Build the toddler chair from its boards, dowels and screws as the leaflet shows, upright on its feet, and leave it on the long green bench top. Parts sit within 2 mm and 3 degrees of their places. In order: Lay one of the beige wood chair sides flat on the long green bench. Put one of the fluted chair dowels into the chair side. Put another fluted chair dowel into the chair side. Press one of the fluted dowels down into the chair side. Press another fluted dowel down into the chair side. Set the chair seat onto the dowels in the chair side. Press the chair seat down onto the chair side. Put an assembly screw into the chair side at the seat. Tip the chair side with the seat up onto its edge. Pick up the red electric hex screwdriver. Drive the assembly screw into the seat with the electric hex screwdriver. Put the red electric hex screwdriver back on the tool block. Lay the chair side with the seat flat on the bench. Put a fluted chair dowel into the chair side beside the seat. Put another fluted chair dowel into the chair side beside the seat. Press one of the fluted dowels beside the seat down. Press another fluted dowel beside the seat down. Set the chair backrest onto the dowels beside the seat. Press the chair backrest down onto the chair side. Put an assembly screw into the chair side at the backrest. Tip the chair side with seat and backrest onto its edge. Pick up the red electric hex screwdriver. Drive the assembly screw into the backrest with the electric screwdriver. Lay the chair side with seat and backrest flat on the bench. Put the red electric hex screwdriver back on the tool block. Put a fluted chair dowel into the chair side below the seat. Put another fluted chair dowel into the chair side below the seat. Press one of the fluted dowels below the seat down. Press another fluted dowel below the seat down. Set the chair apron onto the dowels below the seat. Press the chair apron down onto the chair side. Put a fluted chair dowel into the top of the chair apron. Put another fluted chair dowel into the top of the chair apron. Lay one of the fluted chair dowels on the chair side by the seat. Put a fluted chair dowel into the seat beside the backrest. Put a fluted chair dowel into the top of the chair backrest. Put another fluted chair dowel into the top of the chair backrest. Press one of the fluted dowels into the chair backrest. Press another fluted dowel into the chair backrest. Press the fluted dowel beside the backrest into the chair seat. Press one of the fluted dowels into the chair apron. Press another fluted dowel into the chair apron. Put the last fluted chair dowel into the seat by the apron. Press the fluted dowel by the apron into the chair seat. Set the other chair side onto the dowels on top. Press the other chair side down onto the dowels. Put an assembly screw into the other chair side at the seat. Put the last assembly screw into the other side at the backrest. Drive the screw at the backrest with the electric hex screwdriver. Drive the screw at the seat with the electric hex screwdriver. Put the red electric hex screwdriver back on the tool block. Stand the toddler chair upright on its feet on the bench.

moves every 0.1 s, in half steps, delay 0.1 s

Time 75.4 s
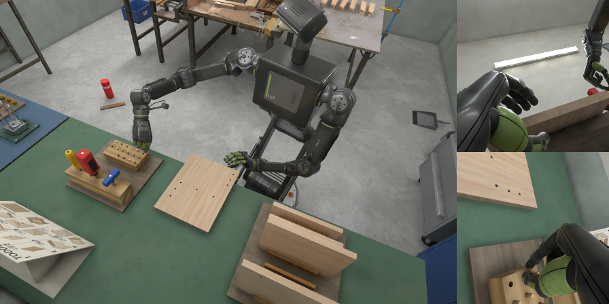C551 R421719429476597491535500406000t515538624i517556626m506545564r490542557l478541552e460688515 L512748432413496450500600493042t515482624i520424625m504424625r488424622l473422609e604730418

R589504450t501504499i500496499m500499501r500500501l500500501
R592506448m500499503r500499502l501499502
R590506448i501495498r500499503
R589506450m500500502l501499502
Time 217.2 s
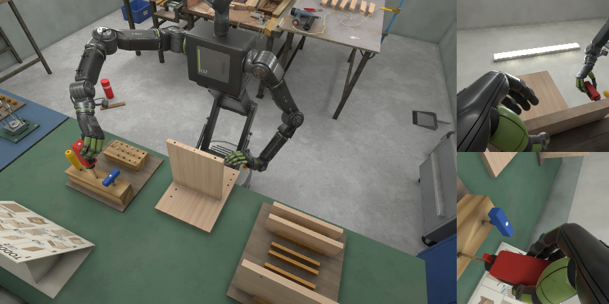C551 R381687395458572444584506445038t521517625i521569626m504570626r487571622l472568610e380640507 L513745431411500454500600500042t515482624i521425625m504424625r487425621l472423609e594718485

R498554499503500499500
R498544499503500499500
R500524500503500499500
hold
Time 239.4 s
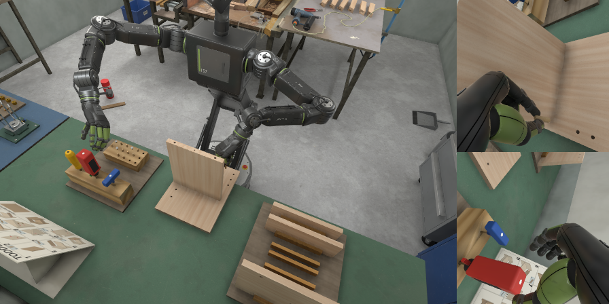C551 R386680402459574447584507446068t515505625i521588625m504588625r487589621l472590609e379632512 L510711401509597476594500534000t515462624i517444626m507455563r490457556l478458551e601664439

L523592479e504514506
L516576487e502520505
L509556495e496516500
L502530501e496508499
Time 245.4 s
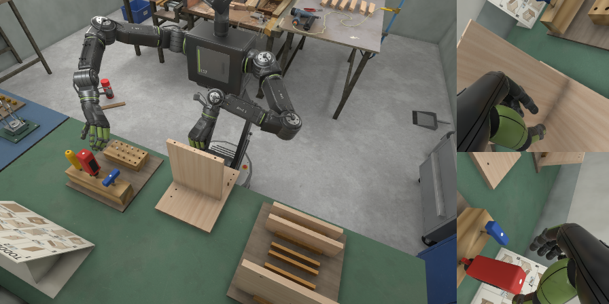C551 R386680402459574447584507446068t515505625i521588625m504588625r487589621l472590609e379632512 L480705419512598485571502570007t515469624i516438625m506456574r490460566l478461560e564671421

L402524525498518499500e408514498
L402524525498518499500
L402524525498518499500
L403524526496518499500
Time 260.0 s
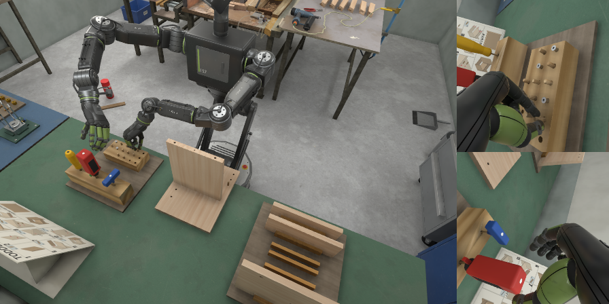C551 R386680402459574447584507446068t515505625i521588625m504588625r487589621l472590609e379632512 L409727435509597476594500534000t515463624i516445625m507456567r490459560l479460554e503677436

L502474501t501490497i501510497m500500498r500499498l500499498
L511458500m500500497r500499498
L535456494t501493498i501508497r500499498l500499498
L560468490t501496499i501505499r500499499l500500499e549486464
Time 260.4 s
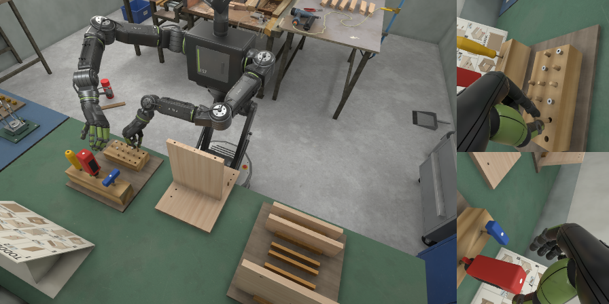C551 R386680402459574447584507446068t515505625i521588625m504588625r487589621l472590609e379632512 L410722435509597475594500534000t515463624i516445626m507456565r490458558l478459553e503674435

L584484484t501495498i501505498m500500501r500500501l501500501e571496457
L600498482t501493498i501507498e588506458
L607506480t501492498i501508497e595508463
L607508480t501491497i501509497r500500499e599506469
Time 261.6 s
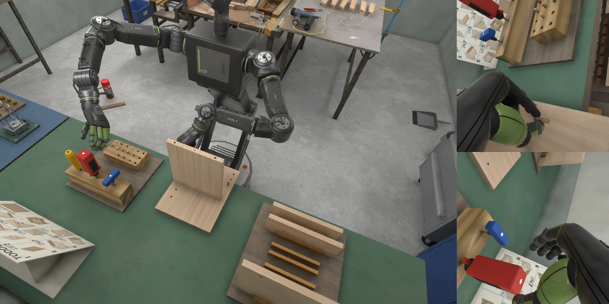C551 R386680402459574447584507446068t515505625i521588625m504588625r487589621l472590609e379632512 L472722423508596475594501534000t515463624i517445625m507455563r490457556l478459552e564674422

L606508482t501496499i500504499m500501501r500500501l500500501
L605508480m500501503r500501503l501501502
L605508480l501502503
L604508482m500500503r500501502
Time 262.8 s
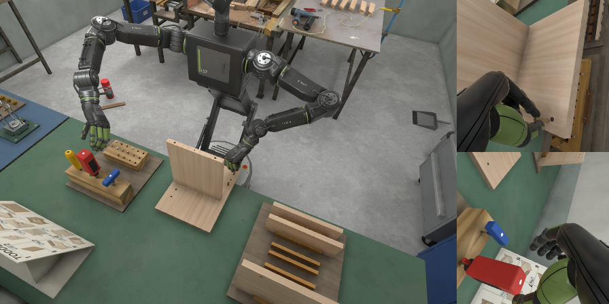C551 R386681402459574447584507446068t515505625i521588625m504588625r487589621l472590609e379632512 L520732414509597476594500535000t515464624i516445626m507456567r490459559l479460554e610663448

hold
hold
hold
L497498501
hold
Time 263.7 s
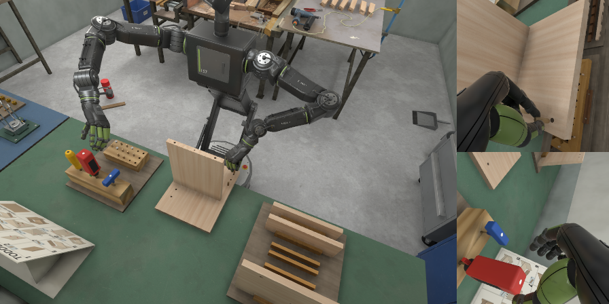C551 R386680402459574447584507446068t515505625i521588625m504588625r487589621l472590609e379632512 L519732414509597476594500535000t515464624i516445626m507456567r490459559l479460554e610664448

hold
hold
L499498504
L499502504
L499506502
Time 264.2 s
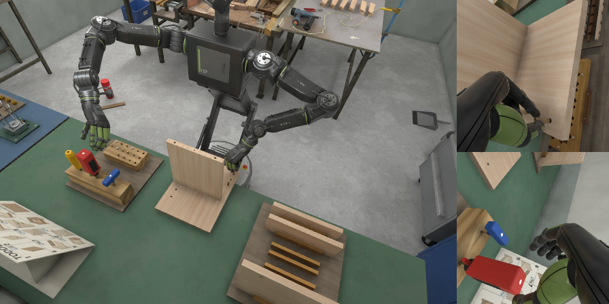C551 R386680402459574447584507446068t515505625i521588625m504588625r487589621l472590609e379632512 L519733414509597476594500535000t515464624i516445626m507456567r490459559l479460554e609664447

L500508500
L499508502
L501508503
L501506503t501494498r500500501
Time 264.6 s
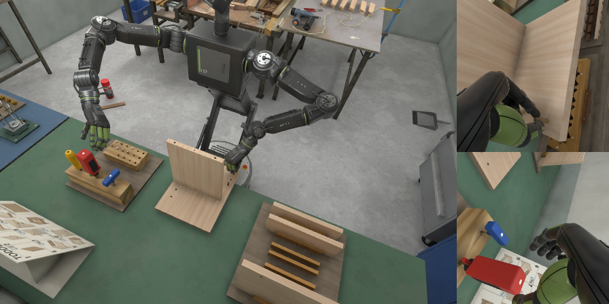C551 R386680402459574447584507446068t515505625i521588625m504588625r487589621l472590609e379632512 L519735414509597476594500535000t515464624i516445626m507456567r490459559l479460554e609665447

Lt501493498i501505498
Lt501492498i501507498m500500499r500499499
L500500500i501507497m500500498l500499499
Lt501493498i501506498
Lt500498499i500502499m500500501r500501500l501500500
Lt500501500i500498500r500501501l500501501
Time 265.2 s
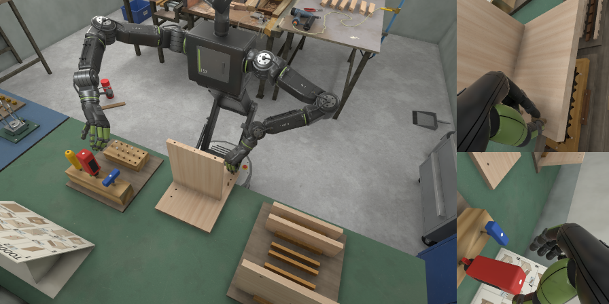C551 R386680402459574447584507446068t515505625i521588625m504588625r487589621l472590609e379632512 L519736414509597476594500535000t516463624i516446625m507456566r490458559l478459553e609665447

Lt500503500i500496500
Lt500505500i499495500
Lt500506500i499493500m500500502r500500502l500500502
Lt499502500i499495500l500500503
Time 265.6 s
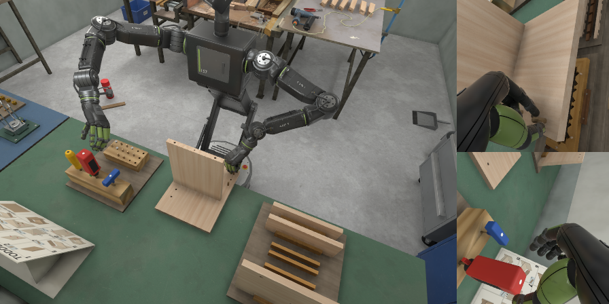C551 R386680402459574447584507446068t515505625i521588625m504588625r487589621l472590609e379632512 L519736414509597476594500535004t516468624i516442625m507456568r490459560l478460554e609665447

Lm499500502r500500502
L501494503t500499500m499500502r500500502
L499480502m500500502l500500502
L499464502m500500502r500500502
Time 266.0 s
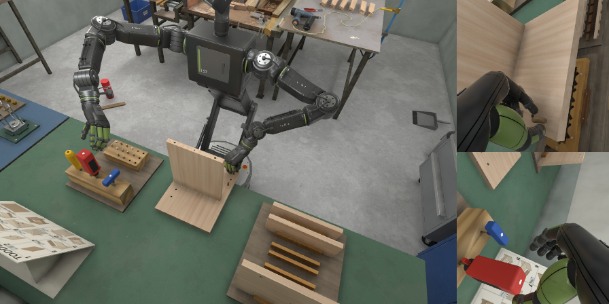C551 R386680402459574447584507446068t515505625i521588625m504588625r487589621l472590609e379632512 L519736414509597476594500535007t515469624i515438625m506456570r490459562l478460557e609665447

L499450504m500500502r500500502l501500501
L500444506m500500502l501500501
L500464506r500501502
L499486504m500500501l500501501
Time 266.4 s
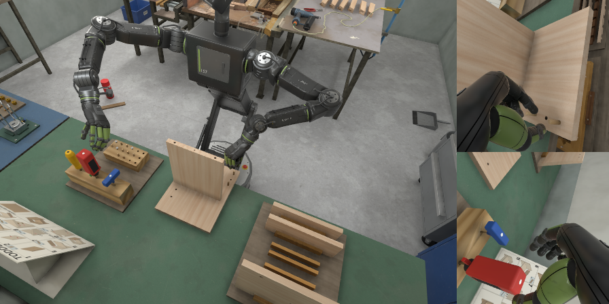C551 R386680402459574447584507446068t515505625i521588625m504588625r487589621l472590609e379632512 L519726414509597475594500534007t515469624i515437625m506456573r490459565l479460559e610662448

Lm500501501
hold
hold
Lt514494500i500489501m499500505r500500501
Lt538478491i500463498m498489532r499500517l500500504
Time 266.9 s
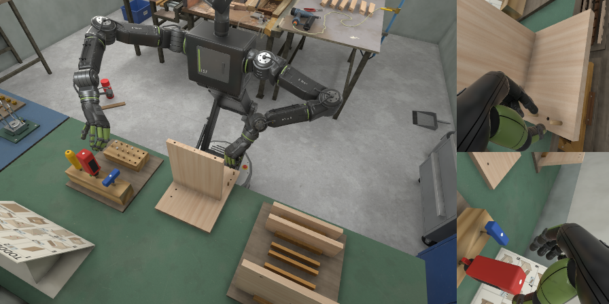C551 R386680402459574447584507446068t515505625i521588625m504588625r487589621l472590609e379632512 L519725415509597476594500534007t515469624i515437625m507457574r491460566l478461560e610662448

Lt548460477i506436485m496446551r495473548l497492530
Lt534448462i507440477m497403528r493421545l487457544
Lt502447457i509460475m500405492r493403513l478425523
Lt490467472i507482484r497427483l483432497
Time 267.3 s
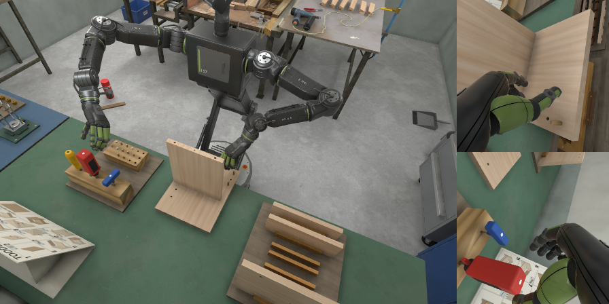C551 R386680402459574447584507446068t515505625i521588625m504588625r487589621l472590609e379632512 L519725415509597476594500534027t568431603i520375614m502402627r486430617l475451593e610662448

Lt491488490i504496496m502489492r500477488l493468488
Lt500502503i499507508m500509507r500497498l499491494
Lt498514510i491538526m499544520r501520511l500504503
Lt488527513i490570527m500587501r504569510l506534512
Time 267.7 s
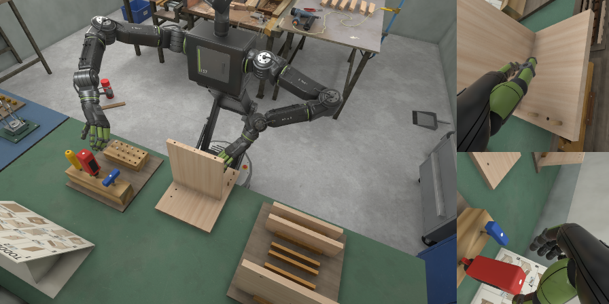C551 R386680402459574447584507446068t515505625i521588625m504588625r487589621l472590609e379632512 L519725415509597476594500534027t560400577i526361602m504355610r483363605l458386593e610662448

Lt476539506i495578514m502589464r507592475l516569495
Lt468541494i500551501m503554451r506568451l518565465
Lt476529492i501521497m502516468r503525456l505537460
Ll504508476
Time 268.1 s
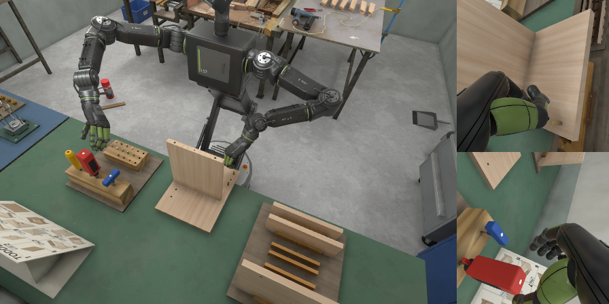C551 R386680402459574447584507446068t515505625i521588625m504588625r487589621l472590609e379632512 L519725415509597476594500534000t535439587i517443627m506454587r489457587l472454587e610662448

Lt494505497i500504499m500500495r500500494l503500494
L501498503501500503500m500500497l502499495
L504500500505494515500t499502499i500503499m500500498
L507500499509488527500
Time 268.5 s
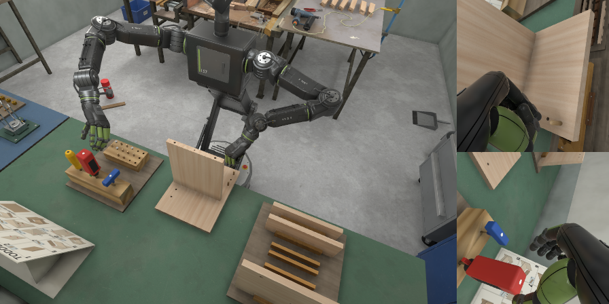C551 R386680402459574447584507446068t515505625i521588625m504588625r487589621l472590609e379632512 L519725415508597476594501534000t522455581i517450625m506456575r490460567l477462562e611662449

L510500497511486532500
L512502498511486532500t499500500
L511504500511484532500
L509506499511484532500
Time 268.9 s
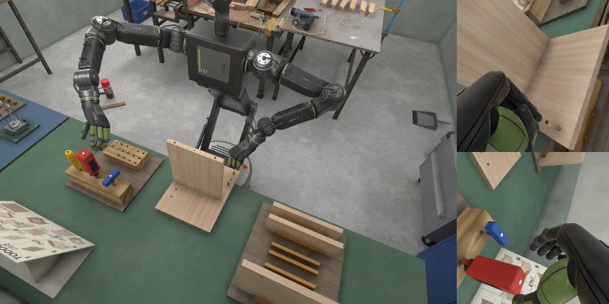C551 R387680402459574447584507446068t515505625i521588625m504588625r487589621l472590609e379632512 L520726414489598483588518544000t521456580i517452625m506457575r490460567l478461559e615659455

L508516497510486530500
L507526499507490525500
L506518502505496515500
hold
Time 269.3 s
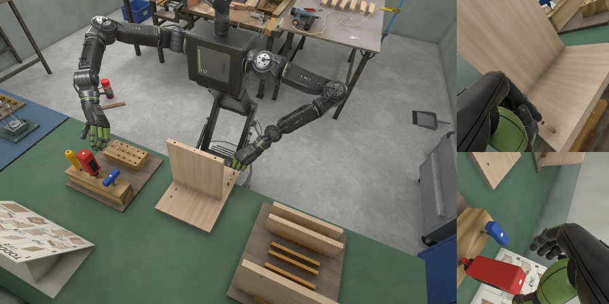C551 R386680402459574447584507446068t515505625i521588625m504588625r487589621l472590609e379632512 L521729413469594488577532555000t521456580i517452625m506457575r490460567l478461559e617659458

hold
hold
L497512503
L495526502
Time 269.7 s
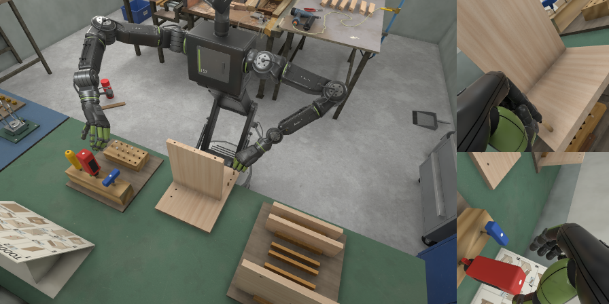C551 R387680402459574447584507446068t515505625i521588625m504588625r487589621l472590609e379632512 L521730413467594488576534555000t521456580i517452625m506457575r490460567l478461559e617659458

L497530501
L499526504501500498500i500501500
L501528503i500501500
L503532503i500499500
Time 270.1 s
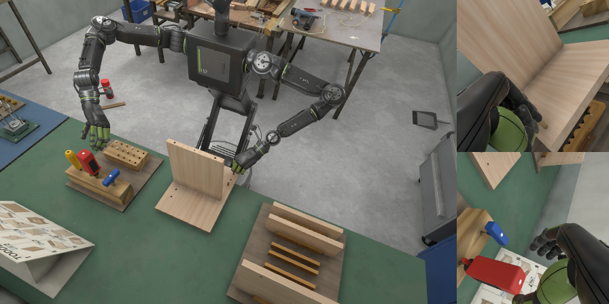C551 R387680402459574447584507446068t515505625i521588625m504588625r487589621l472590609e379632512 L520735413467594488576534555000t521456580i517453624m506457575r490460567l478461559e616662457

L503528503i500499500
L503526503i500501500
Li500501500
Li500498501
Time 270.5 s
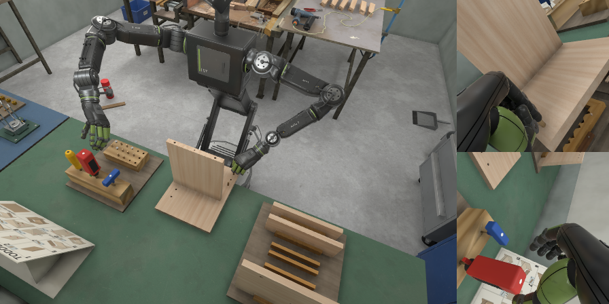C551 R386680402459574447584507446068t515505625i521588625m504588625r487589621l472590609e379632512 L520736413467593487576535555000t521456580i517452624m506457575r490460567l478461559e616662457

L502520501i500501500
L501490498i500501500
L497460492
L481460460500500500500i500501500
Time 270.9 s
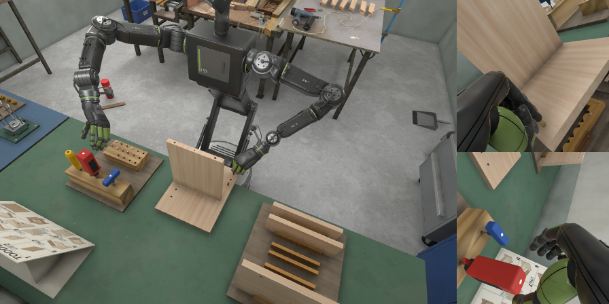C551 R386680402459574447584507446068t515505625i521588625m504588625r487589621l472590609e379632512 L521735413468594488576533555000t521456580i517452625m506457575r490460567l478461559e616661457

L472482435
L470504434e466514452
L477516450i500499500e467514459
L489524474e479516477
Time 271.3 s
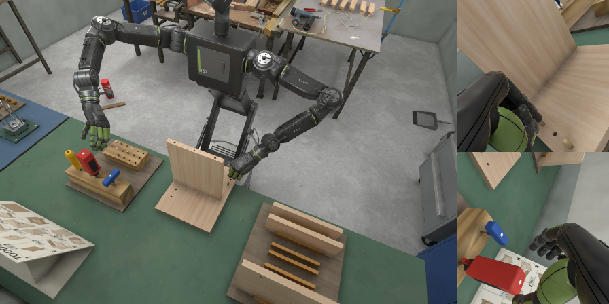C551 R386680402459574447584507446068t515505625i521588625m504588625r487589621l472590609e379632512 L515731402468594489577533555000t521456580i517453624m506457574r490460566l478461559e612662450

L498526495e487516488
L503530503i499497501e494520498
L505536504i499496502e493522497
L506532502
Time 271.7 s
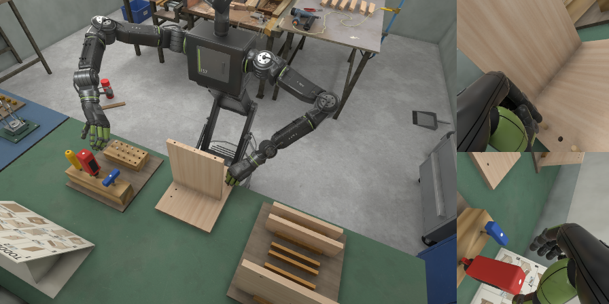C551 R387680402459574447584507446068t515505625i521588625m504588625r487589621l472590609e379632512 L513735398467594488576534555000t521456580i518454624m506457574r490460566l478461559e609665447

L504528501
Li500498501
hold
R503498499501502498500 L506522502i499496501
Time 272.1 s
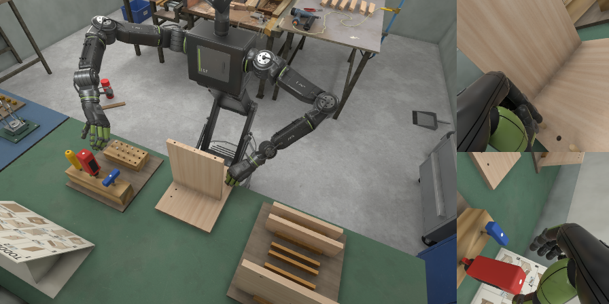C551 R386680402459574447584507446068t515505625i521588625m504588625r487589621l472590609e379632512 L513736398466593488576535555000t521456580i518455624m506457574r490460566l478461559e608666447

R513486499503508488500 L506490502
R525474502506512479500 L506454502501496496500
R531468504507516473500 L507416505500492494500i499496501
R529466507507518471500 L512398518503486486500i500498501
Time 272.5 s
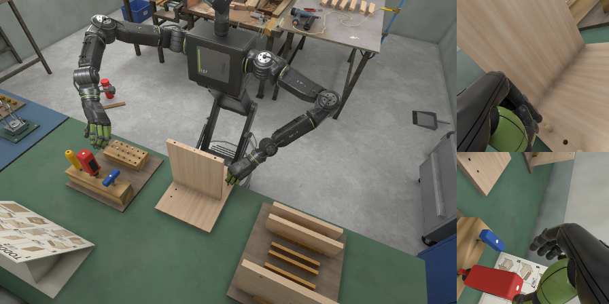C551 R390677402464580452580500440068t515505625i521588625m504588625r487589621l472590609e380631512 L514730398469594488576532557000t521456580i517454624m506457574r490460566l478461559e609662447

R530466510507516471500 L516392526507482483500
R529468507507516473500 L514394525507480481500
R530468506507516473500 L513396522506480479500
R529470503507518473500 L513398522506480479500
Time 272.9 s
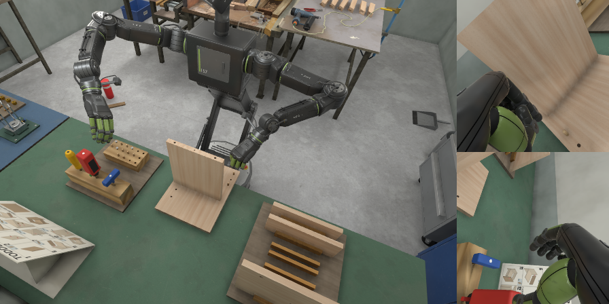C551 R397671404477589460571487430068t515505625i521588625m504588625r487589621l472590609e381627512 L518708403483598489571520567000t521456580i517452625m506457574r490460566l478461559e614656452

R529470503507518473500e509480499 L514398523507480481500
R530470506507516473500e509480499 L514396523507480481500
R529470507506516470500e508482501 L514394523508482480500
R527472507507516473500e506488500 L513402520507482481500e468460466
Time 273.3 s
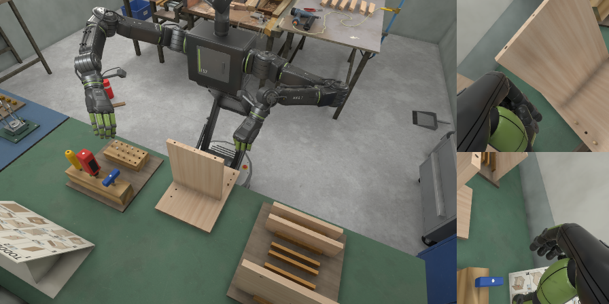C551 R404665404491594467557478421068t515505625i521588625m504588625r487589621l472590609e383623512 L522686407499600492562507578000t521456580i517452625m506457574r490460566l478461559e612652450

R517482505504510484500e504494500 L507438514503488486500
R506492502e503498499 L500476504
Re501500498
L500496500
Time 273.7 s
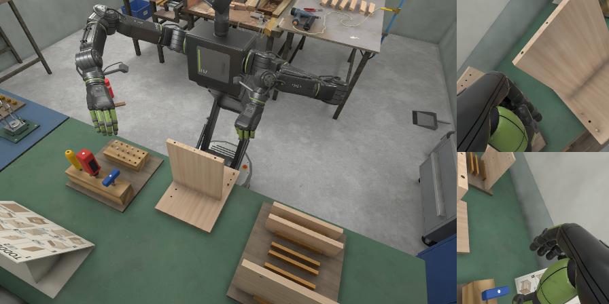C551 R408662405499595470550474417068t515505625i521588625m504588625r487589621l472590609e384621512 L524676409507600495557500582000t521456580i517452625m506457574r490460566l478461559e608646446

hold
Rt500498500i500503500m500501500r500499500
Rt500493500i501509500m501505500r500484496l501493502
Rt500487499i502513500m502512500r501459478l505467498
Rt500486499i502511500m502515500r502457459l508449477
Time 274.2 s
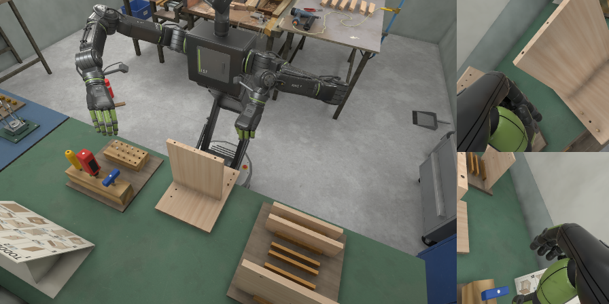C551 R408662405499595470550474417073t515503625i522592626m504590626r487584620l472589609e384621512 L524676409507600495557500582000t521456580i517452625m506457574r490460566l478461559e608646446

Rt500490498i501508498m501512499r503472456l505461455
Rt500495499r502491472l502485456
Rm500502500l499501478
Rr500500497l500503493
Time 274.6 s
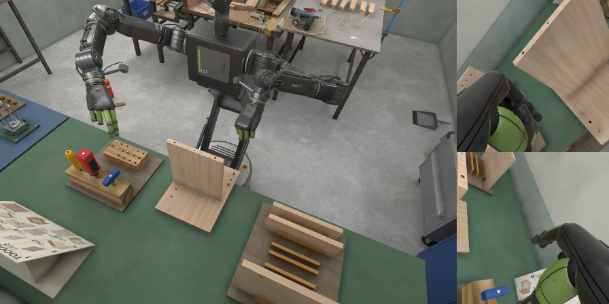C551 R408662405499595470550474417096t515489623i523602625m506605625r490540576l479537575e384621512 L524676409507600495557500582000t521456580i517452625m506457574r490460566l478461559e608646446

Rr500501496l500501497
hold
B500504500
B501510500
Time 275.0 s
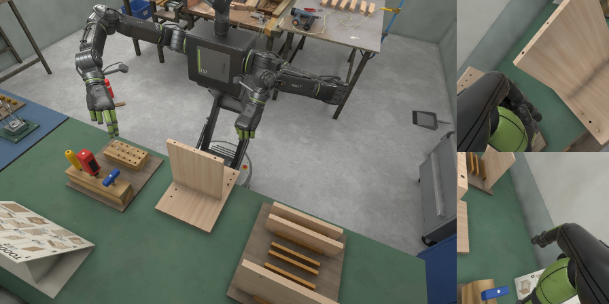C551 R408662405499595470550474417096t515488623i523601626m506606625r490540567l479539560e384621512 L524676409507600495557500582000t521456580i517452625m506457574r490460566l478461559e608646446

B502518500
R507498499500500500500 B502525500
B503533500
B503539501
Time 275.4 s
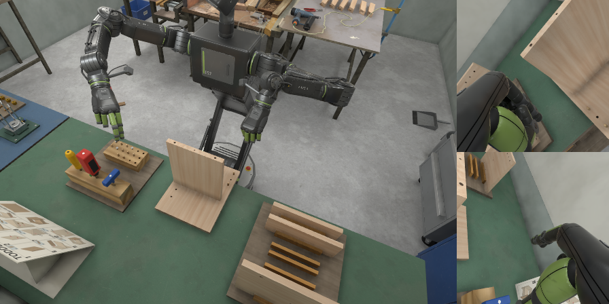C551 R414662400499595469550474417096t515488623i523601626m506606625r490540567l479539560e390621508 L531676405508600495557500582000t521456580i517452625m506457574r490460566l478461559e614646442

B504544501
B504549500
B505554500
B505558501
